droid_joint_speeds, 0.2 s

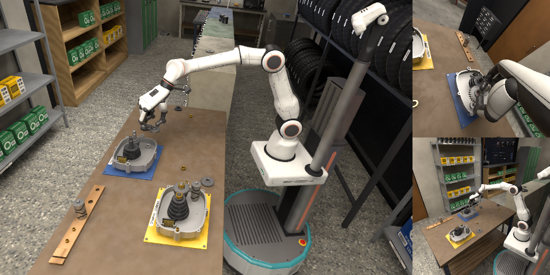R joints 10 21 87 19 53 -70, 732 -10 170, 2 2 -100, 88 47 3, 8, tips 24 44 156, 26 83 158, 9 64 90, -14 61 80, -31 59 72. Torso joints 461. Base. Camera 703 1017 839, -18 -80 -57, -98 15 10

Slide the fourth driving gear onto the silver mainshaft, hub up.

[-0.07, 0.51, -0.83, -0.45, 0.03, 0.84, 1.00, 0.000, 0.000, 0.000, 0.000, 0.000, 0.000, 0.000, 0.000, 0.000, 0.000, 0.000, 0.000, 0.000, 0.000, 0.000, 0.000, 0.000, 0.000, 0.00]
